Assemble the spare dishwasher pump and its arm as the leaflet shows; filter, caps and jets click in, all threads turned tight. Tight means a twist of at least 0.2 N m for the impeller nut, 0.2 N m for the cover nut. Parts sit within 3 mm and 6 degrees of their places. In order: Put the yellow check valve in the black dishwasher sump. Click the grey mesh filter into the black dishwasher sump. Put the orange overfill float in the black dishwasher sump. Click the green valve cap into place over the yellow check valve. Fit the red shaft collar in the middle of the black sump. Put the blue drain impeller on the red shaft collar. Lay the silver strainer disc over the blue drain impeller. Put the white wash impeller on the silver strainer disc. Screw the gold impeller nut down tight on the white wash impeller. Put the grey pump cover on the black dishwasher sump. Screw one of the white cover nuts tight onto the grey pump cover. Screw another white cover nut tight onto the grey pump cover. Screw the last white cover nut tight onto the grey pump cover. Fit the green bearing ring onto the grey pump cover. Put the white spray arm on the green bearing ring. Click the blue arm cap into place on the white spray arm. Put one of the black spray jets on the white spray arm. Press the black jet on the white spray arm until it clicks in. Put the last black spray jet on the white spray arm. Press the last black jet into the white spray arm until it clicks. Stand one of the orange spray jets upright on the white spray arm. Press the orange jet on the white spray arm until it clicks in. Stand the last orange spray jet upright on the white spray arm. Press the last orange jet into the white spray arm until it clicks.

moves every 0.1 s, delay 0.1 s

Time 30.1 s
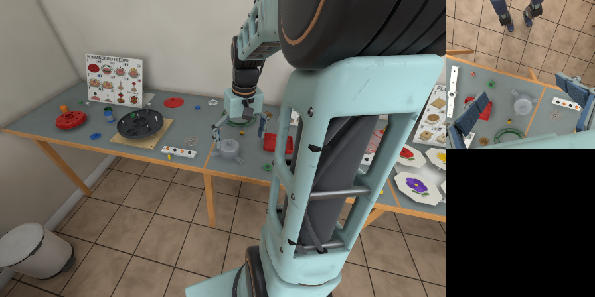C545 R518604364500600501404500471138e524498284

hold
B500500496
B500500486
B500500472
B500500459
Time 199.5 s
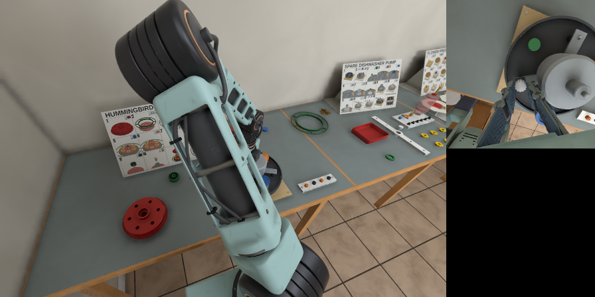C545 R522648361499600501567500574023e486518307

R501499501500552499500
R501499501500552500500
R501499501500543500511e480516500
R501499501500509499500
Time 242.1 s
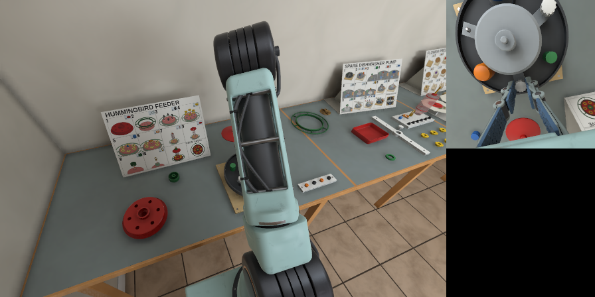C545 R530647397499600500404499473023e512526329

R501499501500553499500
R501499501499553499500
R502499501499553499500e480510502
R502499501499553498500
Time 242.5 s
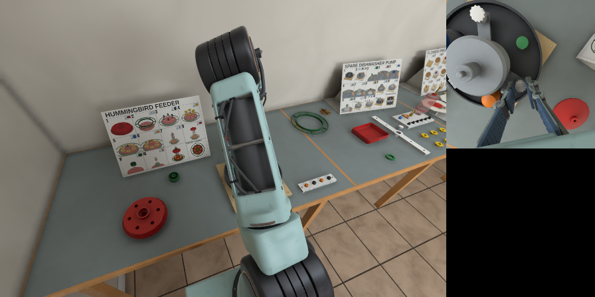C545 R530648397499600500415499552023e505529329

R502499501500554498500
R502499501500554498500
R502499501499554498500
R502499501499554498500
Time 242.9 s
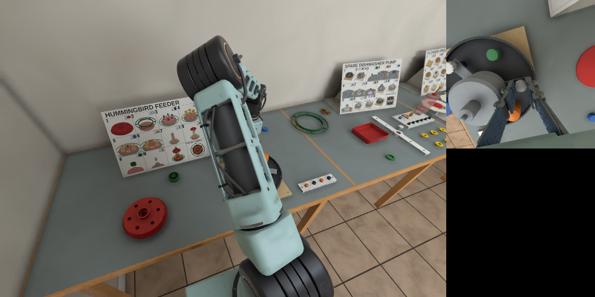C545 R530648397498600500479500598023e497532330

R502499501499554498500
R502498501499553498500e482515502
R502498501499554499500
R502498500499554499500
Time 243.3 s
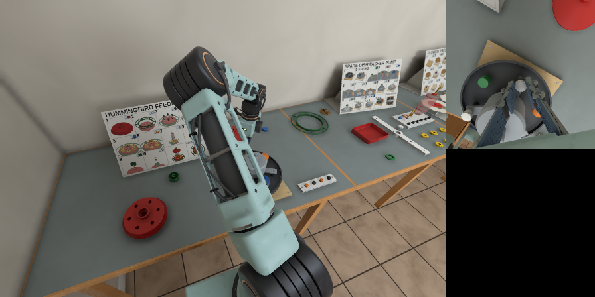C545 R530648397499600500556501583023e490537330

R502498500499554499500
R502498500499554499500e486516502
R502498500499553499500
R502498500499546499510
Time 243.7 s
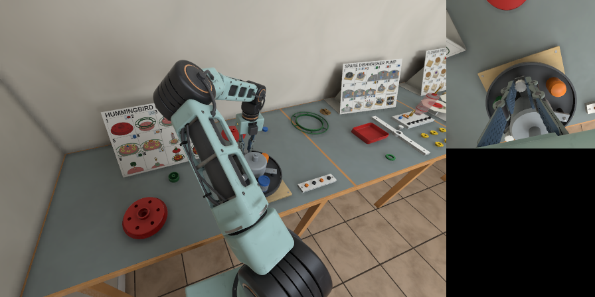C545 R530648397499600500599501516023e484543331

R502498500500508499500
R502498500500468500500
R500500499500449500500e510490500
R500501500500445500500
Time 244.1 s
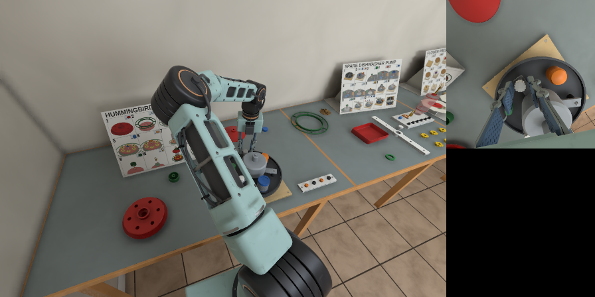C545 R530647397499600500600501500033e484544331

R499501499500446500500
R500500500500447501500
R500500500500447501500e513489500
R500500500500446501500
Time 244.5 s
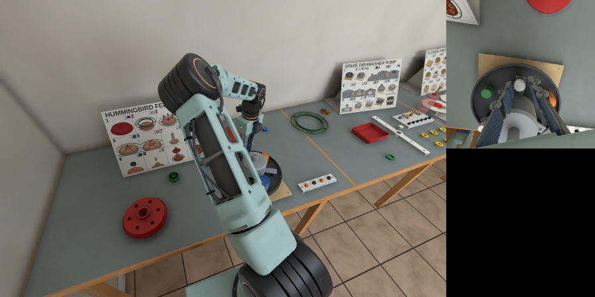C545 R530647397499600500568501573033e489538331

R499500499500447500500
R500499500500448500500
R500499500500446501500
R501500500500445501500
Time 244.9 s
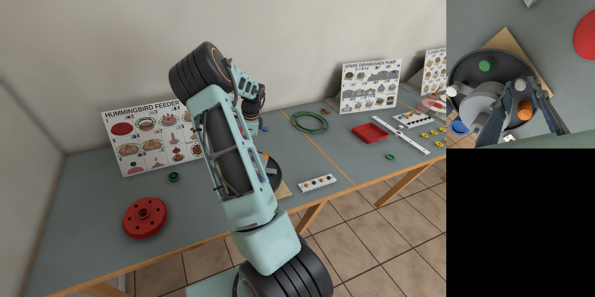C545 R530647397500600499494501600033e495534330

R501500499500447501500e514492499
R500500500500447501500
R499500500500446501500
R500500500501446501500
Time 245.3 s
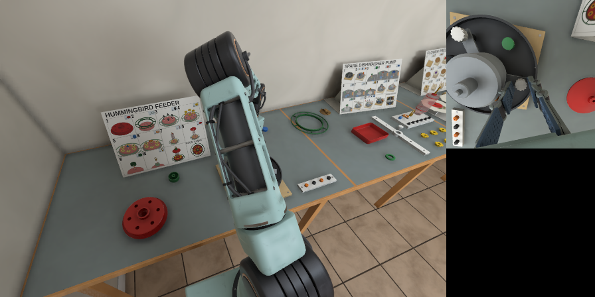C545 R530647397500600499423500564033e502530330

R500500499500447501500
R500500500500446501500
R500500501500446501500
R500500500501446501500e514496499
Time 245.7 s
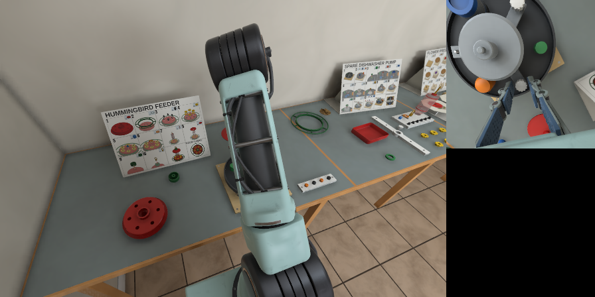C545 R530647397500600499401499488033e511527329

R499499500501446501500
R499500500500447500500
R500500500500447500500
R500500500500447501500
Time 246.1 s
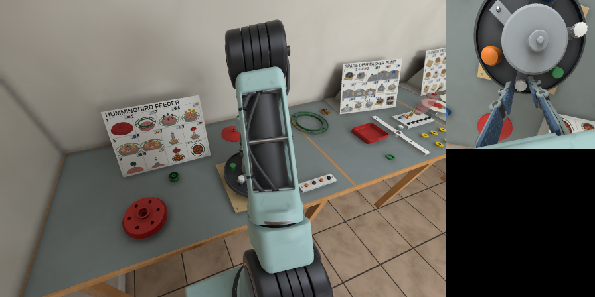C545 R530647397500600500441500420033e517525329

R500500500500446501500
R500500500501447501500
R500500500501446501500
R500500500500451501500
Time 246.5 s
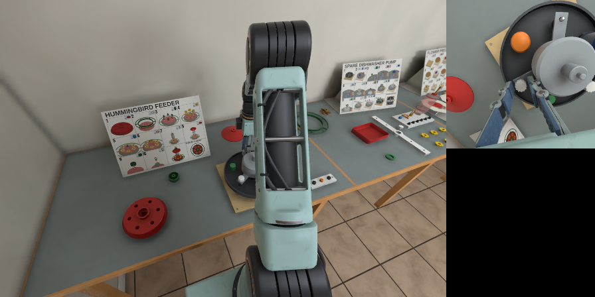C545 R530647397500600500518500402033e525524328

R501500500500469501500
R500500500500489500500
hold
R500500500500501500467
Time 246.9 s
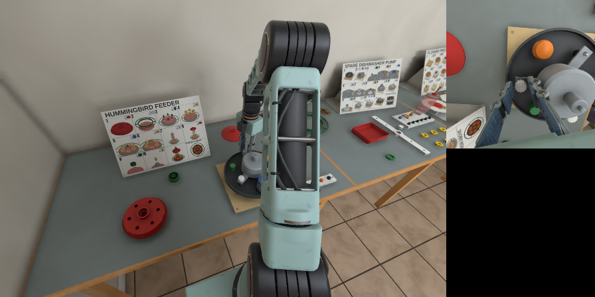C545 R530647397500600500561500421033e530524328

R501500500
hold
hold
hold
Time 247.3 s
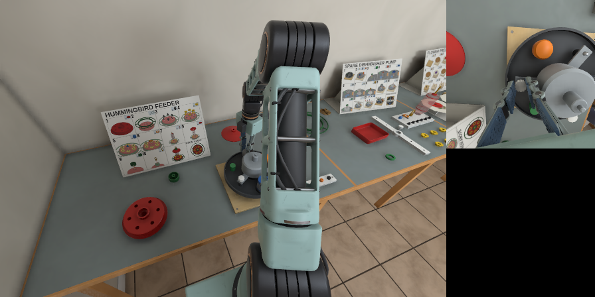C545 R530647397500600500561500421023e530524328

hold
hold
hold
R500500500500522500500e490499500
R500500500500545500500
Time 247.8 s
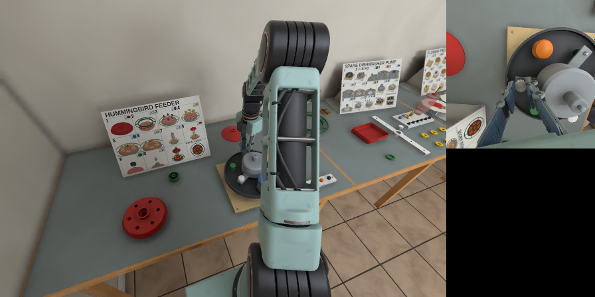C545 R530647397499600500558500418023e530524328

R500500500500553499500
R500500500499553499500
R500500500499554499500
R500500500499554499500
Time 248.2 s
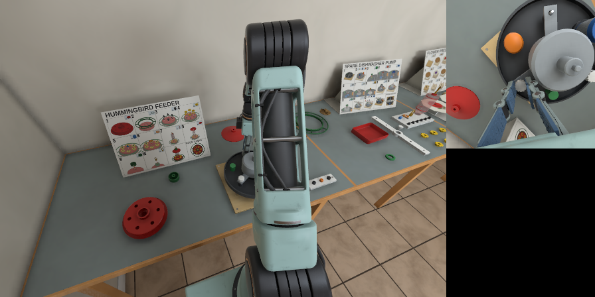C545 R530647397499600500481500402023e523524328

R500500501499553499500
R500500501499554499500e478505502
R500500501499553499500
R500500501499554499500
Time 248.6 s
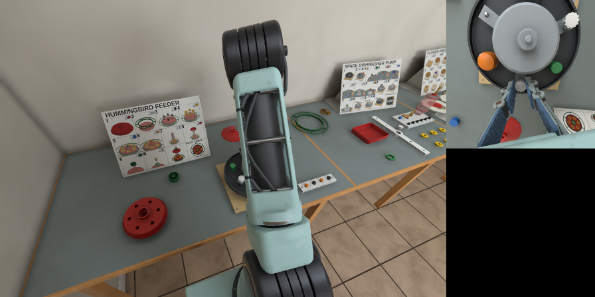C545 R530648397499600500416499446023e515525329

R501500501499554499500
R501500501500554499500
R501500501500553498500
R501500501499554498500
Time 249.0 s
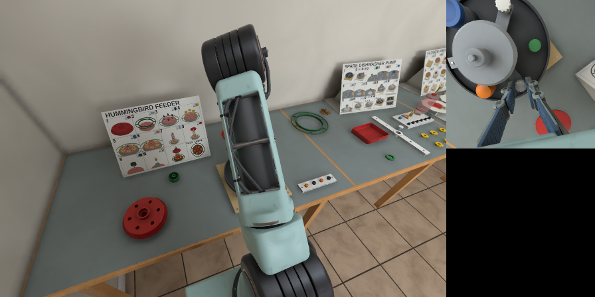C545 R530648397499600500403499524023e508527329

R502499501499553498500e480510501
R502499501500553498500
R502499501500553498500
R502499501499553498500
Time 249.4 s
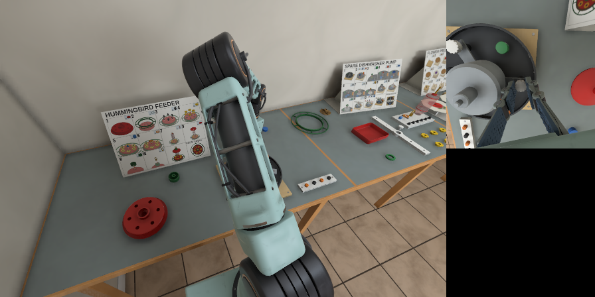C545 R530647397499600500450499587023e500530329

R502499501499554498500e481513502
R502499501499554498500
R503499501499554499500
R503499501499554499500
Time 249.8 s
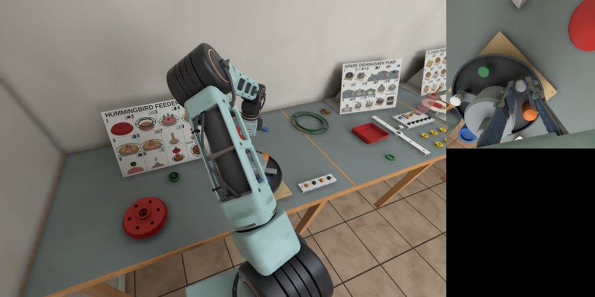C545 R530648397499600500529501596023e493535330

R503499500499553499500e483516502
R502499500499553499500
R502499500499553498500
R502499500499553498500
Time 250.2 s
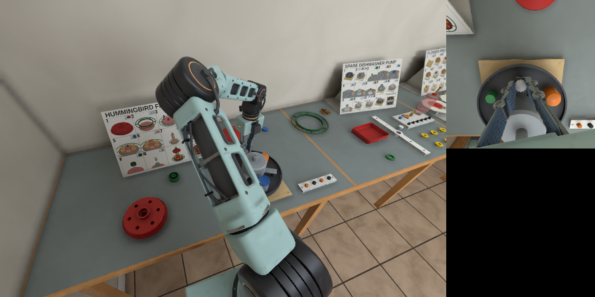C545 R530648397498600500589501545023e487541330

R502499500499554499500
R502499500499546499511
R502499500500509499500e496505500
R502499500500467499500
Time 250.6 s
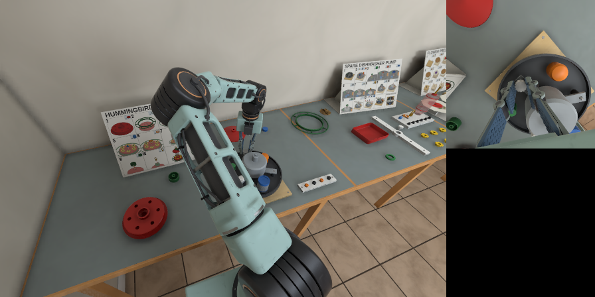C545 R530648397499600500598501479027e482546331

R500499499500448500500
R500500499500445500500
R500500499500444500500e511488499
R500500500500445501500
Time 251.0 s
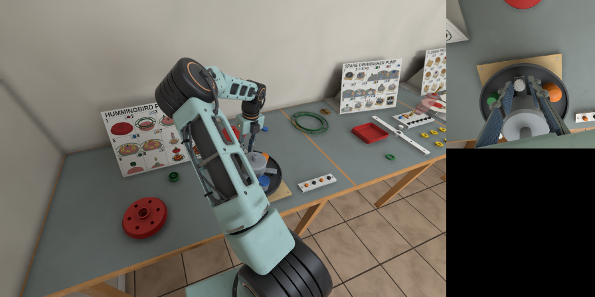C545 R530647397499600500585501552034e486541331

R499501500500446501500
R500500500500445501500
R500500500500445500500
R500500500500444500500e514490499
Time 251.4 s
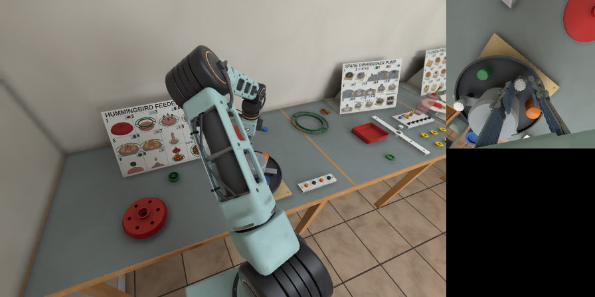C545 R530647397499600499519501598034e492536330

R500500500500446501500
R500500499500445501500
R501499499500445501500
R500499500500444501500e516491499
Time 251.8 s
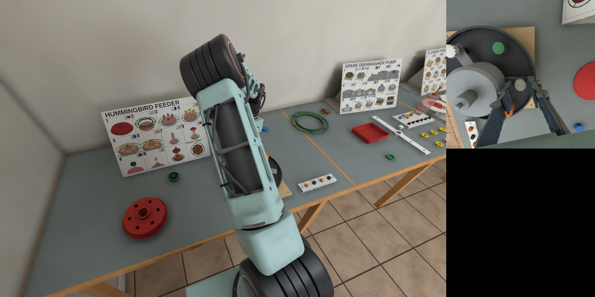C545 R530647397500600499440501580034e499531330

R500500500500446501500
R500500500500445501500
R500500500500445501500
R500500500501445501500
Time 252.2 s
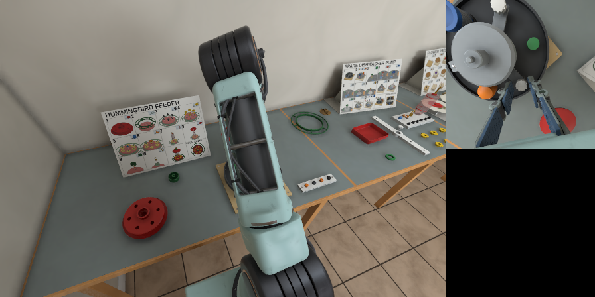C545 R530647397500600499400500509034e507528329

R499500500500445501500e516495499
R500500500500445501500
R500500500500444501500
R500500500500445501500
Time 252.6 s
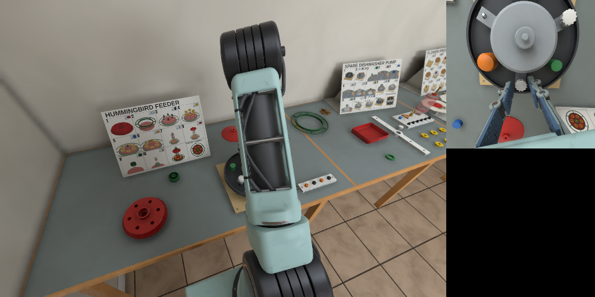C545 R530647397500600500426499432034e515525329

R499500500500445501500
R500500500501445501500e515497499
R500500500501444501500
R500500500500444501500
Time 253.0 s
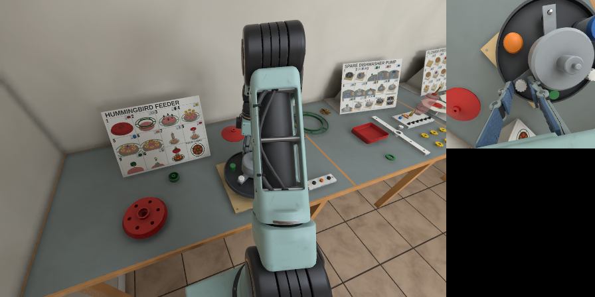C545 R530648397500600500501500400034e522524329

R501500500500446501500
R501500499500449501500
R500499499501468501500
hold
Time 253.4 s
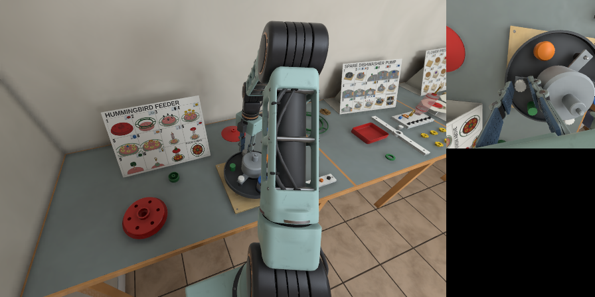C545 R530647397500600499570500429034e530524329

R499500500500498500500
R500501500500500500466
hold
hold
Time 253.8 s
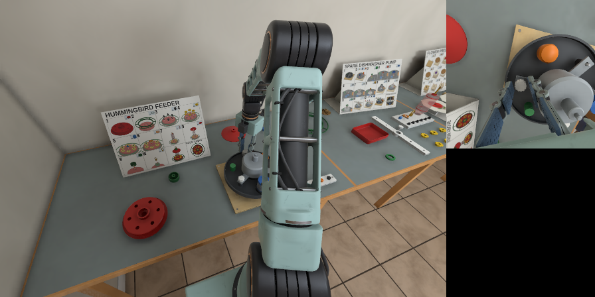C545 R530648397499600500573500432031e531524328

hold
hold
hold
hold
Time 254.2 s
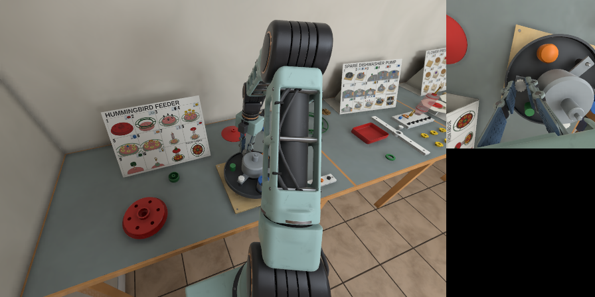C545 R530648397499600500573501432023e531524328

hold
R500499500499523500500
R500499500499545499500
R500499500499553499500e479500500
R500499500499554499500
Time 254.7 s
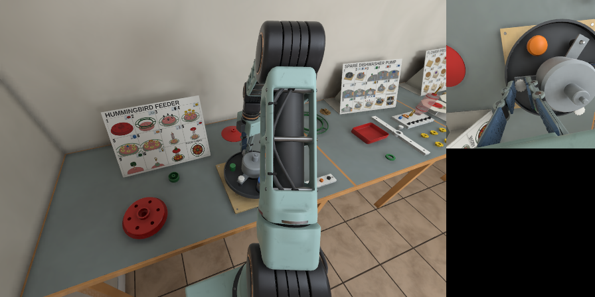C545 R530648397499600500537501407023e528524328

R500499500499553498500
R500499500499554498500
R500499500499554499500
R501499500499554499500
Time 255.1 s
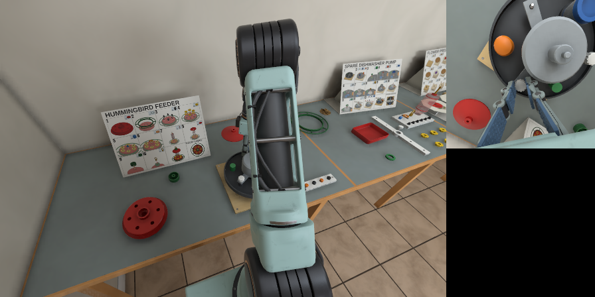C545 R530648397500600500458500409023e520524328

R501499501499553499500
R501499501499553499500
R501499501500554499500e480506501
R501499501500554499500
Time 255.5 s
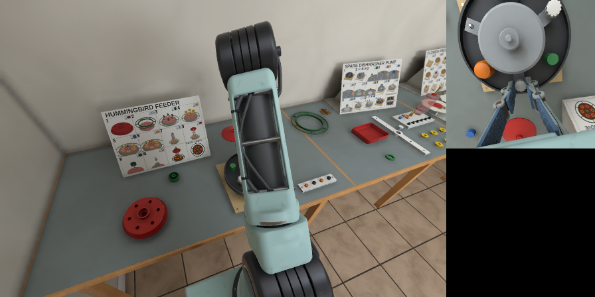C545 R530648397499600499405499468023e513526329

R501499501500553499500
R501499501500554499500
R501499501499554498500
R501499501499554498500e479510501
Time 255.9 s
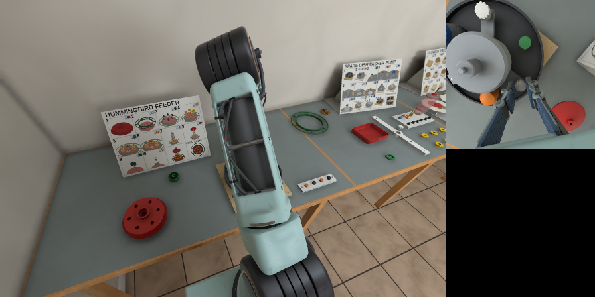C545 R530648397499600500411499546023e506528329

R502499501500554498500
R502499501500554498500
R502499501499554498500
R502499501499554499500
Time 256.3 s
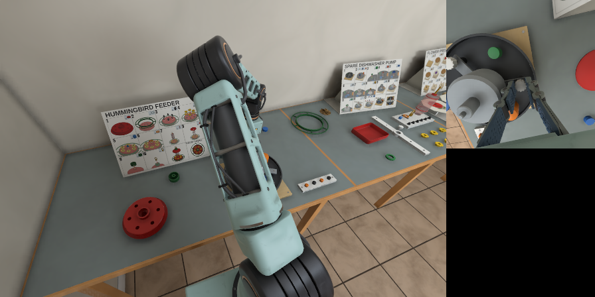C545 R530648397499600500473500596023e498532330

R502499501500553499500e481513501
R502499501499553498500
R502499501499554498500
R502499501499554499500
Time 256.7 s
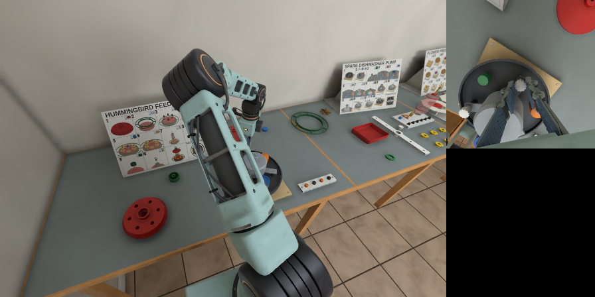C545 R530648397499600499551501586023e491537330

R502499501500555499500
R502499501500556499500
R503499500500556498500e485516501
R503499498499552498500
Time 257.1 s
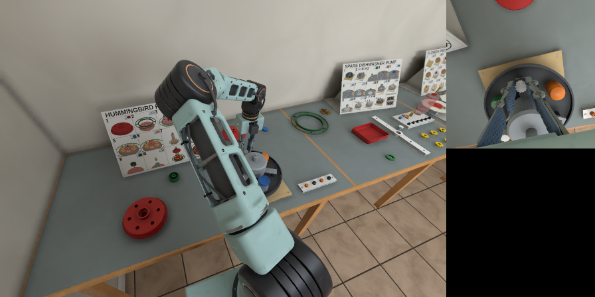C545 R530648397499600500597502523024e486542331

R502499499500533499500
hold
R502499499500503500500
hold
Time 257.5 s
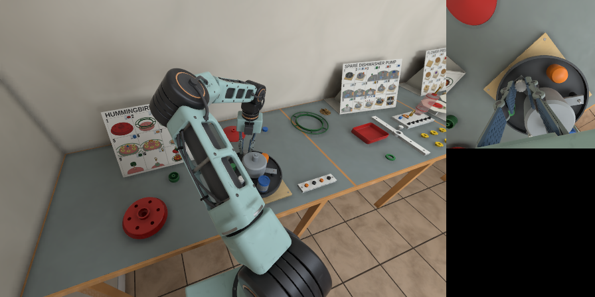C545 R530648397499600500599501485023e482546331

R502499499499504500500
R502499499499517500500
R502499499500529499500
R501499499500522499500
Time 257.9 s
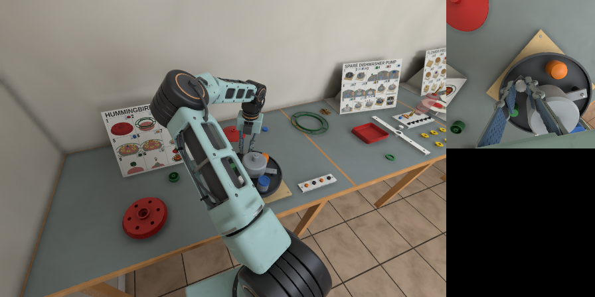C545 R530648397499600500595501468023e482547331

hold
hold
R501500499500502500510
hold
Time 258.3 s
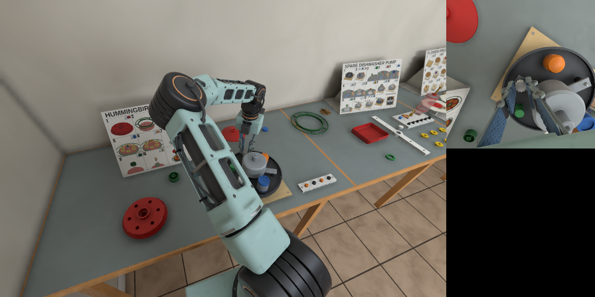C545 R530647397499600500590500457023e481548331

hold
R500500500
R500498500
R500491500
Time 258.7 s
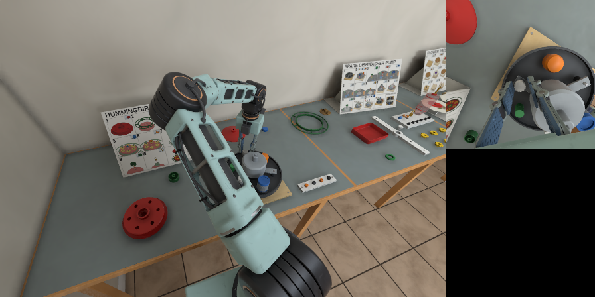C545 R530647397499600500590500456033e481548331

R500482500500498500500e499495496
R503475501500489500500
R507472502500479500500
R510477502499473500500
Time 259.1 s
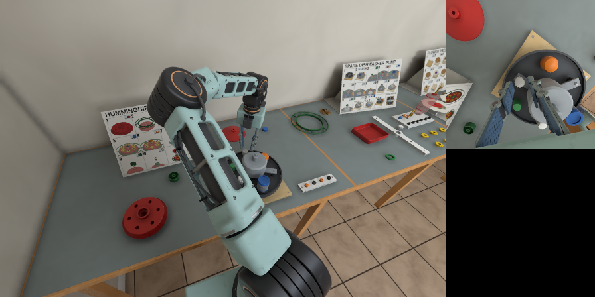C545 R531638398500600500594500466033e481545330

R512486502499471500500
R511493503500470500500
R512495503500470500500
R511496502500469501500
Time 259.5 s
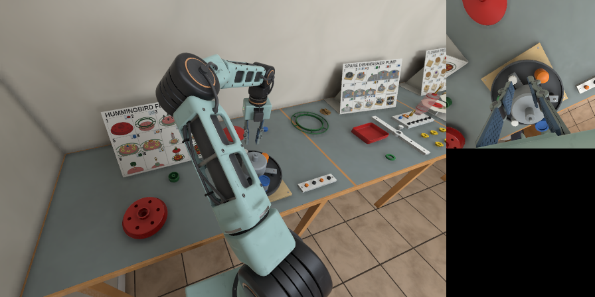C545 R536633398500600499600500510033e487539329

R511498503500469501500e512495503
R511499503500470500500
R511500502500469500500
R512500502500470500500
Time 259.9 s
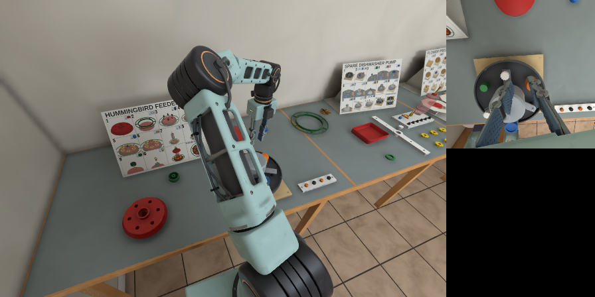C545 R541632399500600499584500554033e493536331

R512501502500470500500
R510502503500470500500
R511502502501469500500
R512502502501469501500
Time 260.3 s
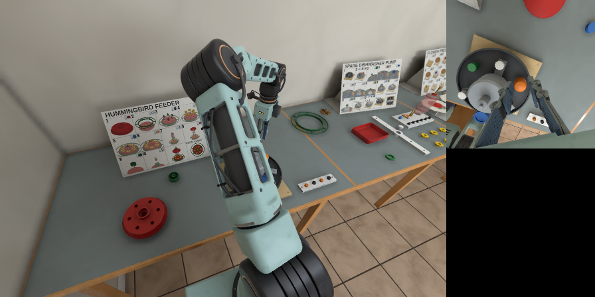C545 R546633400501600499551500586033e499534332

R511503502500469501500e513499504
R511503503500470500500
R511503503500470500503
R512503502500469500500
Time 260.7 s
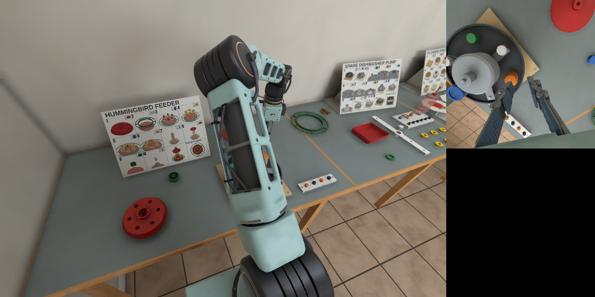C545 R551634401500600500507500600033e505533333

R512504502500469500500
R511505503500469500500
R511504503500470500500
R511504502500470501500
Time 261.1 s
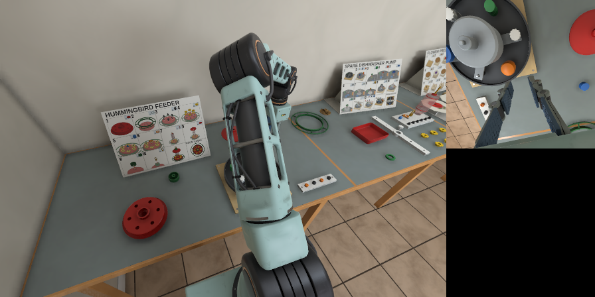C545 R556636402501600500461501592036e512532334

R511504502500470501500
R512505502501469500500
R511505503501469500500e512501502
R511505502500470500500e512503503
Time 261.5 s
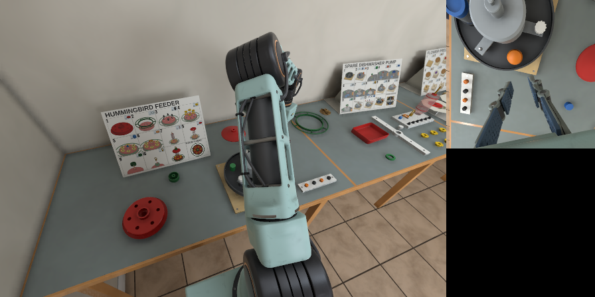C545 R561638403500600500424500565036e519532335

R511505502500470500500e514502503
R512505502500470500500e514501502
R512505503500469500500e515502502
R511506503500469501500e515503502
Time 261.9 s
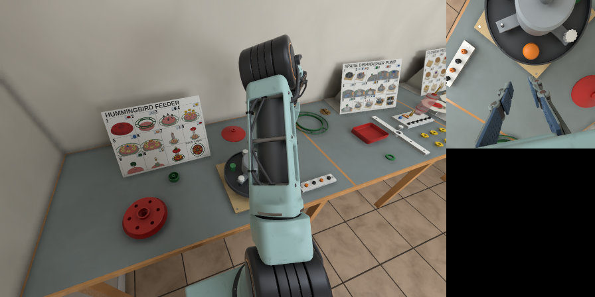C545 R566640404500600500403500524036e524533336

R511505502500469501500
R511505502500469500500
R511505502500470500500
R511505502500470500500
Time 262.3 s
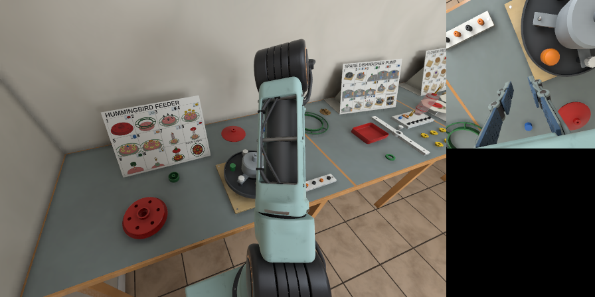C545 R571642405500600500403500477036e531534337

R512505502501469500500
R511505503501470500500
R511505503500470500500
R511505503500470500500
